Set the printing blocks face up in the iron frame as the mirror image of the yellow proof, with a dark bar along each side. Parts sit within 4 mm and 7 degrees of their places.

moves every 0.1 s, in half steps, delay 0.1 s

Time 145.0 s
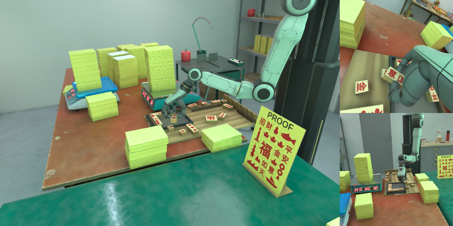C526 R500649533504598482401507516013t522534629i524577630m508554576r487552568e611609524

R486502519500566496500
R486502519500566496500
R485502518500566496500
R483502519498568497500
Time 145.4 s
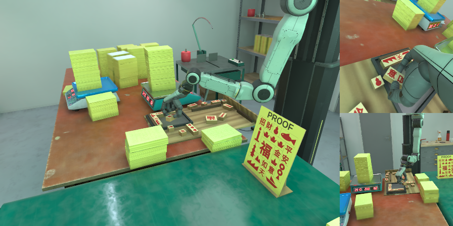C526 R497650537497598480422510562013t522534629i524577630m508554576r487552568e608609522

R483502519496570497500
R485502518496570497500
R485502518496570497500
R486502519496570497500
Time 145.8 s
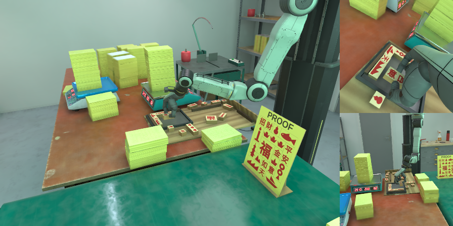C526 R493650541489598481465514593013t522534629i524577630m508554576r487552568e599606521

R485502518497568499500
R485502518497568499500
R485500518496570500500
R485500518496570500500t502510496i501490497
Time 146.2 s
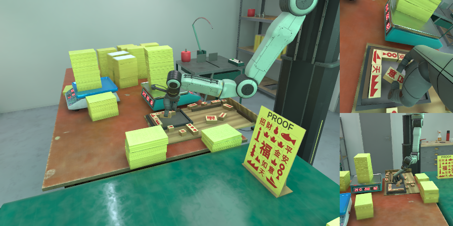C526 R489651546480597487517517597013t522534629i524577630m508554576r487552568e585601520

R485500518497568502500
R483500519497568502500
R485500518497566502500
R485500515497560504500
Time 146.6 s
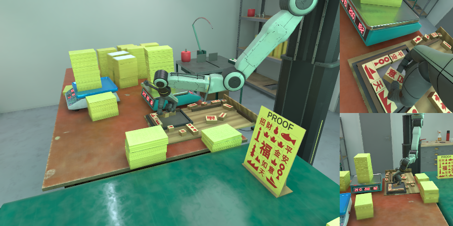C526 R485651550474596496564520574013t523534629i523577631m508554576r487552568e570591522

R488500511497550504500
R492500507499534503500
R496500505498520501500
hold
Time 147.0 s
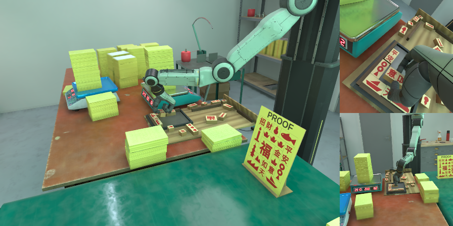C526 R483651553472596506586523545013t523534629i523577631m508554576r487552568e559581525

R500498500500502500500
hold
hold
R500512500497498506500
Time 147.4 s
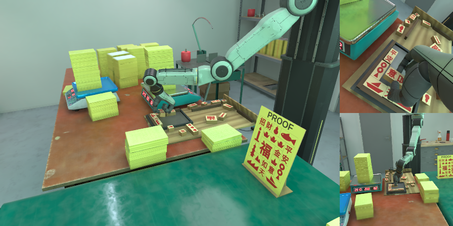C526 R482651554472596506588523541013t523534629i523577631m508554576r487552568e558580525

R500526500496496509500
R503528501497496506500
R500524500
R500518500
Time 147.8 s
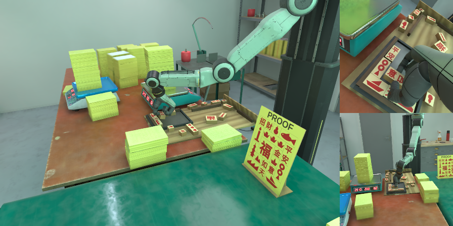C526 R482655553468595504586528542013t523534629i523577631m508554576r487552568e561583526

R500512500
R496508500
R492502502
R492500502
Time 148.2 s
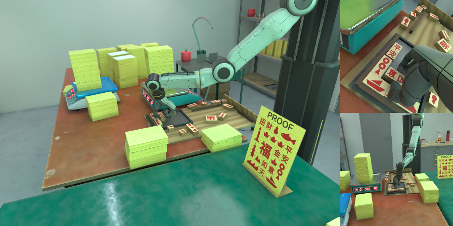C526 R482659553467594503586528542013t523534629i523577631m508554576r487552568e560582526

R492502502
hold
R500502500t501507497i501492497
Rt500502499i500497499
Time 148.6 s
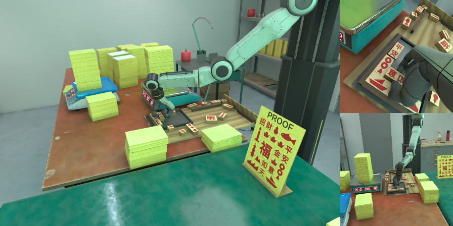C526 R481659554467594503586528542013t522534628i523578631m508554576r487552568e558581526

Rt500499500i500501500
hold
Rt500498500
Ri500500499
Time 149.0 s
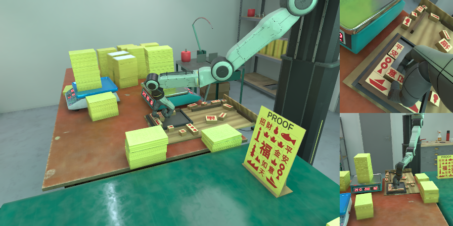C526 R481659554467594503586528542014t522533628i523580631m508554576r487552568e559581526

Rt500496501i500502500
Rt500494501i499504499
Rt500494501
Rt500495501i500502500
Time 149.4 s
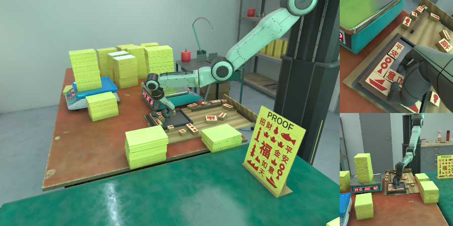C526 R481659554467594503586528542019t522530628i523582631m508554576r487552568e559581526

R500500500
R500496500
R500490500
R500476500t500502500m500499504r500498504
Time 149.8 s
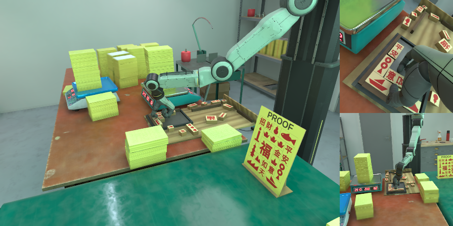C526 R481658554467594503586528542024t522526629i523584631m508554576r487552568e559581526

R500468500t500503500m500500507r500499506
R500478500m500500507r500499506
Rm500500507r500499506
R500500500t500501500m500499506r500498505
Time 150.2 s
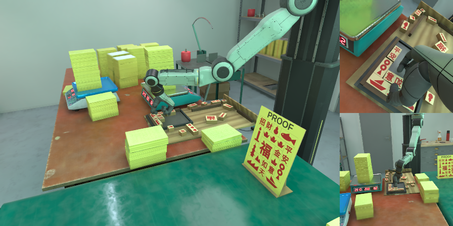C526 R481653554467594503586528543022t522528629i523584631m508553583r487551573e559582526

Rm500499505r500498504
R504498503500496500500r500499503
R518498515500474496500
R534500527499448494500
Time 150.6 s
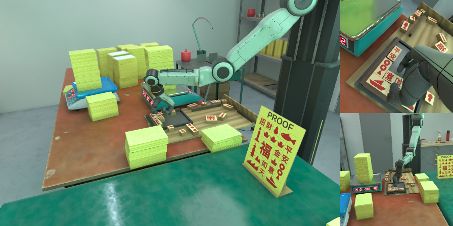C526 R481653554467594503585528544020t522529629i523584631m508552589r487548579e560582526

R541500532499438494500
R542500534500436491500
R539500533500436491500
R540502530501434493500
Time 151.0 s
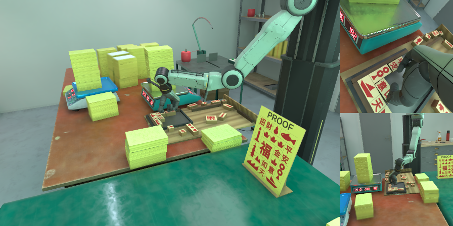C526 R489653560475596489560525576020t522529629i523584631m508552589r487548580e573593527

R541502532502434492500
R541500532505434493500
R540500530505434493500
R542500529505434493500
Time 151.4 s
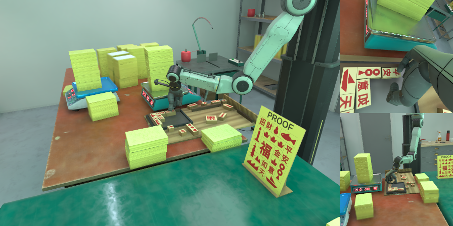C526 R499653567489597481517521596020t522529629i523584631m508552589r487548580e588601529

R541500528508434493500
R541502528509434495500
R541500528507436496500
R540500526507438496500
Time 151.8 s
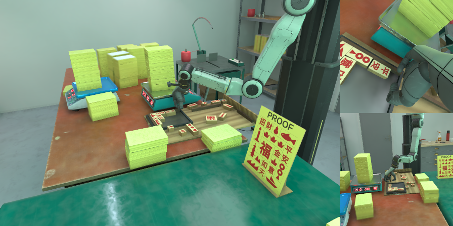C526 R509653574504599484468516593020t522529629i523584631m508552589r487548580e601606529

R538500527508440498500
R537502525509442500500
R538502522509444500500
R538500522507444501500
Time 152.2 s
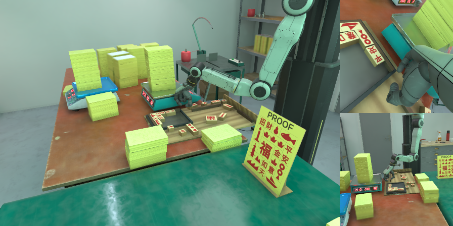C526 R517653580511599493429512569020t522529629i523584631m508552589r487548580e611609529

R539500524507444501500
R539500524507444501500
R538500522507446501500
R538500522508446502500
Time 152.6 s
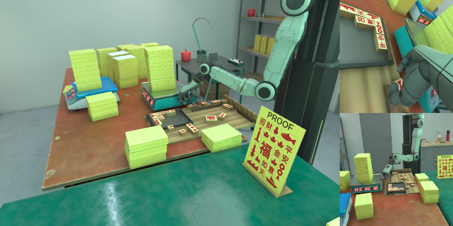C526 R526653586511599504406509534020t522529629i523584631m508552589r487548580e618610528

R539502524506446503500
R539502524505446504500
R540500526505444504500
R542500527506442506500
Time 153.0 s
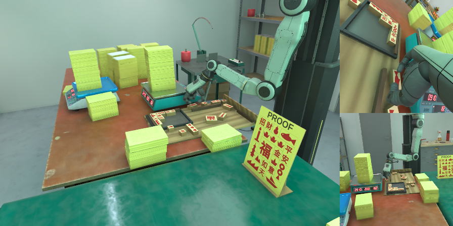C526 R534653591504599513400505493020t522529629i523584631m508552589r487548580e620610530

R542500527506440506500
R542500529505442504500
R541500528503444505500
R533500523502454503500
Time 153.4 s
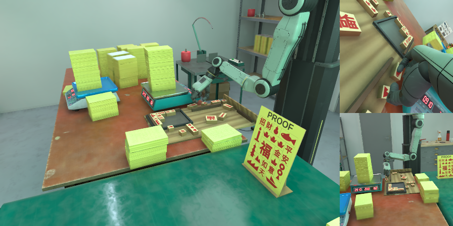C526 R543653597492598517413501450020t522529629i523584631m508552589r487548580e619609537

R523502517501468502500
R512502509500482500500
hold
R502500499
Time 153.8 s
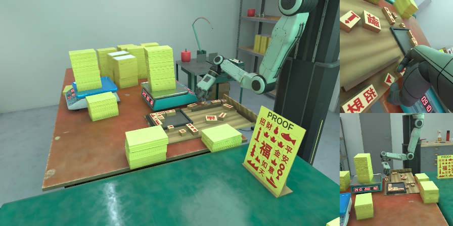C526 R548653601485598515429499429020t522529629i523584631m508552589r487548580e617608544

hold
R500500500500500500500
hold
R500506500
R502520499502498499500
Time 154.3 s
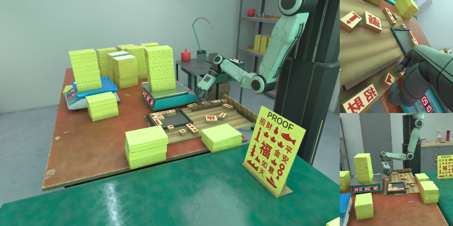C526 R548653601485598514429500429020t522529629i523584631m508552589r487548580e617607544

R503528498
R502528499
R500522500
R500514500
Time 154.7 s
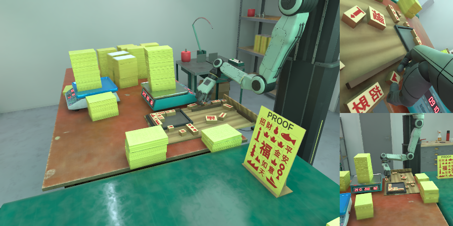C526 R549659601485598515430500428020t522529629i523584631m508552589r487548580e617608543

R502508499
hold
hold
Rt500501500i500498500
Rt500505500i501495500
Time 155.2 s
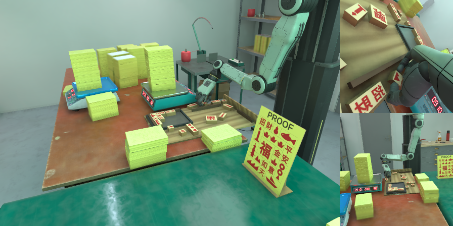C526 R549661601485598515430500429020t522529629i523584631m508552589r487548580e618608543

Ri501495500
Ri501495500
Rt500499500i500499500
Rt500501498i500496498m500500499r500500499
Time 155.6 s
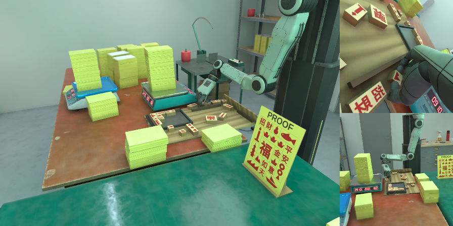C526 R549660601485598515430500429014t522533629i524579631m508552589r487548580e618608543

Rt501505497i501493496m500500496r500500496
Rt501509497i501491496
Rm500500496r500500496
Rt501509497i502490496m500500496r500500497
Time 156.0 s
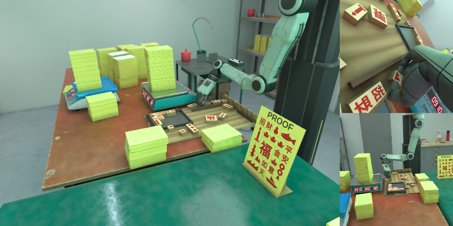C526 R549661601485598515430500429012t523533628i523577630m508552586r487548576e618608543

Rm500500496r500500497
Rt500509497i502489496m500500496r500500497
Rm500500496r500501497
hold
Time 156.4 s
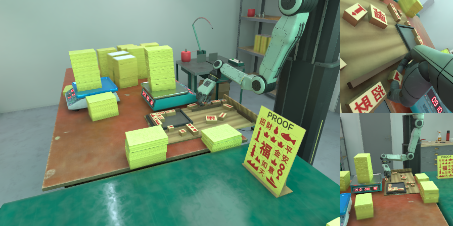C526 R549661601485598515430500429012t523534628i524577630m508552581r487549572e618608543

R500494500m500501497r500501497
R500484500
R500472500
R499462498500502500500m500501498r500502499
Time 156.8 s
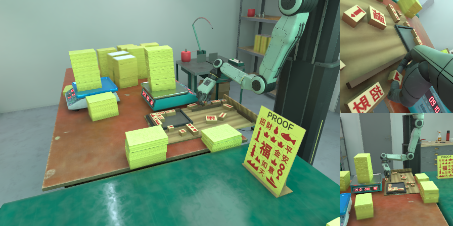C526 R549658601485598515430500429012t523534629i524577631m508553577r487550569e618608543

R483456486498514501500
R465456467497530502500
R447472450496548505500
R436492439497560506500
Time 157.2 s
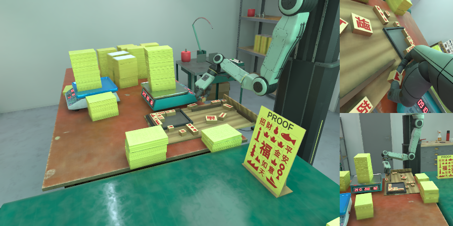C526 R543649596487598516419499441013t523534629i524577631m508554575r487552568e618609540

R436502439498560508500
R441502444498556508500
R446502448499552507500
R451504454499546507500
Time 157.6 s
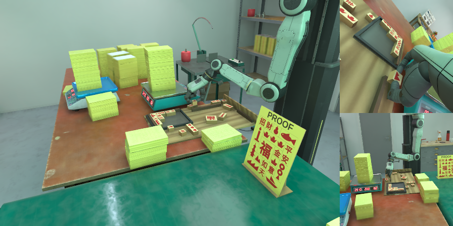C526 R530649583491598519402494482013t523534629i524577631m508554575r487552568e624611526

R456504458501540506500
R457502460501540506500
R457502460502540508500
R457502460502538508500
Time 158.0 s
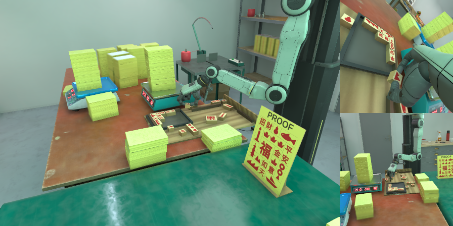C526 R520649574494597522402490515013t523534629i524577631m508554575r487552568e628612521

R458502462501538506500
R458500462502538503500
R457502460502538503500
R456502458503540505500
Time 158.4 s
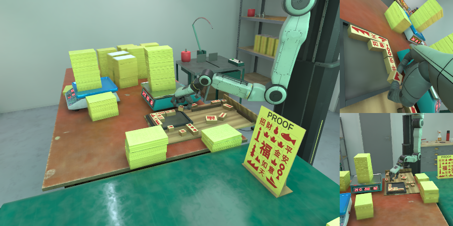C526 R511650566497597525410487542013t523534629i524577631m508554575r487552568e625611521

R454500459503540505500
R450502457503544505500
R446502452503550505500
R443502447504552503500
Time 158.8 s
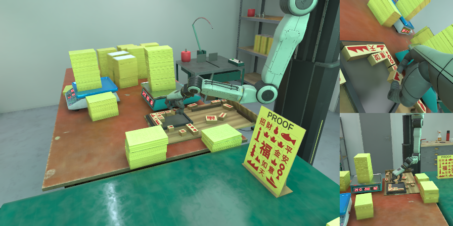C526 R500650556502596527430482569013t523534629i524577631m508554575r487552568e612610520

R446500452504546503500
R451500458504542503500
R463500466504536503500
R472498474503526501500
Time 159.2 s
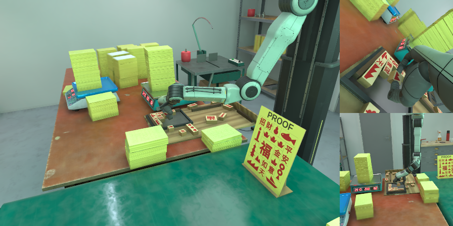C526 R489651546509595529459478588013t523534629i524577631m508554575r487552568e588602514

R484500484500514500500
hold
hold
R500498500500500500500
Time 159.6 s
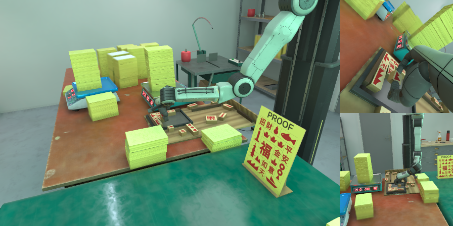C526 R486651543512595528467477592013t523534629i524577631m508554575r487552568e579597512

hold
hold
R500514500501500502500
R500526500503500505500
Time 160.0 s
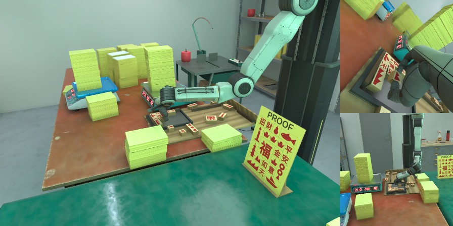C526 R486651543512595529467477592013t523534629i524577631m508554575r487552568e579597512

R502526499
R501522497
R500518500
R498514501
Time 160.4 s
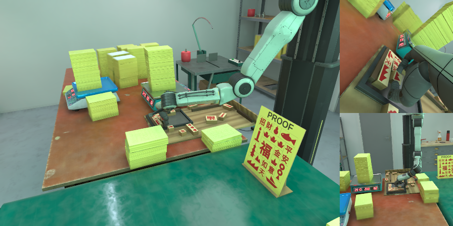C526 R486657543510595530468475591013t523534629i524577631m508554575r487552568e579597511

R497508502
R492502502
R490500503
R491502505
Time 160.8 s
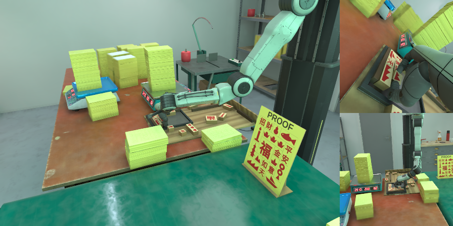C526 R485658543510595530468475591013t523534629i524577631m508554575r487552568e578596511

R495502503
Rt501507498i502492497
R497502499t500502499i500497499
Rt500499500i499500500
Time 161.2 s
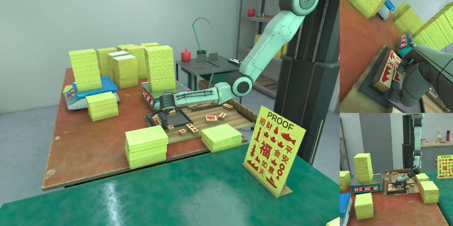C526 R484658544510595530468475591013t522534629i524577631m508554575r487552568e577595511

Ri499501500
Rt500499500i500501500
Rt500499499i500501500
Rt501497500i500503500
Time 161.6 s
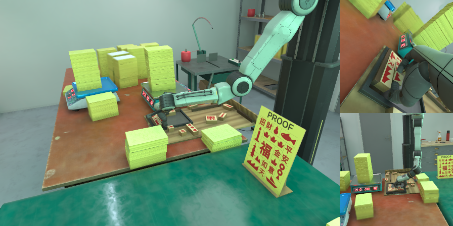C526 R484658544510595530468475591015t522532629i523579630m508554575r487552568e576595511

Rt501497500i500504501
Rt501497500
Rt500500499
Rt500501500
R500498500
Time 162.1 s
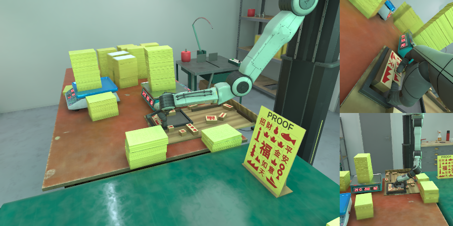C526 R484658544510595530468475591020t523529628i523582631m508554575r487552568e576595511

R500492500
R500482500m500499502r500499502
R500474500m500499507r500498506
R500480500m500500508r500499506
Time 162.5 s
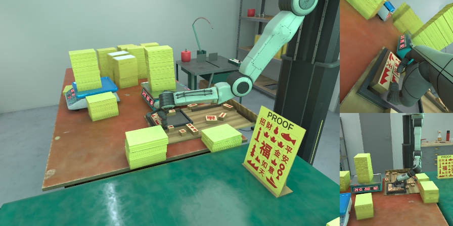C526 R484655544510595530468475591019t523530629i523582631m508553577r487551569e577596511

Ri500500499m500500507r500499507
Rm500500507r500499506
hold
R506500503t500502500i500499500m500500504r500499503
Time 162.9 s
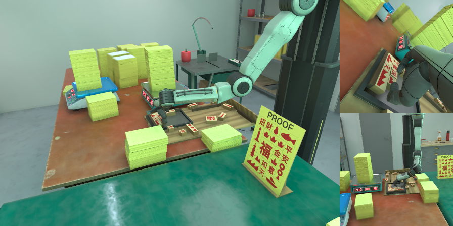C526 R484653544510595530468475591019t523530629i523582630m508553587r487549578e577596511

R536500523498504497500t500503499i500498499m500500501r500500501
R567500545497506490500t500501500i500499500m500500501
R589498560498508488500t500502500i500498500
R599498566498508488500t500504499i500496499m500500497r500500497
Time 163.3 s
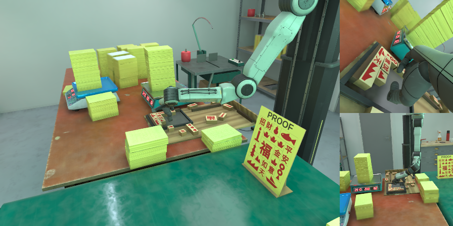C526 R494653550515595528469478593016t523532629i523581630m508553589r487549580e583599514

R602500567497510486500t500499500i500500501m499500500r500499500
R602500567497510486500
R601500570497508486500m500500502r500500502
R602500571497508483500t500499500
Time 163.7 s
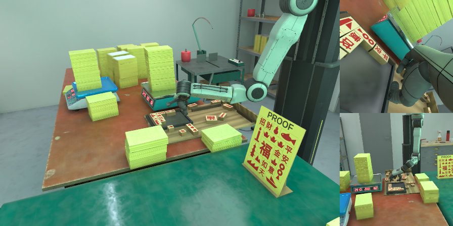C526 R518653565526594523474484595016t523532629i523580631m507553589r487548579e599606519

R603500569497508483500
R603500569497508486500
R601500570497508486500
R601500570497508486500
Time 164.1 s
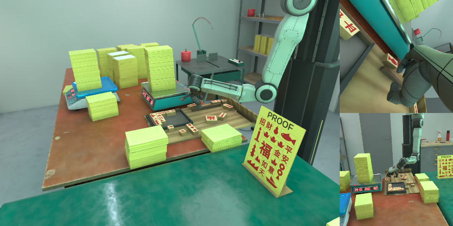C526 R541653580537591518478490597016t523531629i523581631m508553589r487548580e613610522

R601500570497508486500
R601502570496508484500
R600502568497506483500
R596500565498506485500
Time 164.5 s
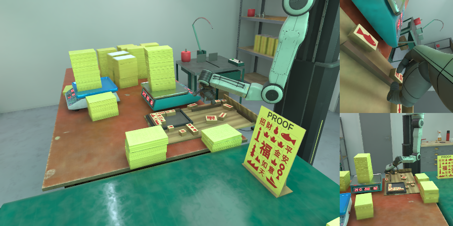C526 R564653595547587511483497598016t523531629i523581631m508553589r487548580e622611523

R580500553499506489500
R559500540498504492500
R538500527499502494500
R521500518502500495500
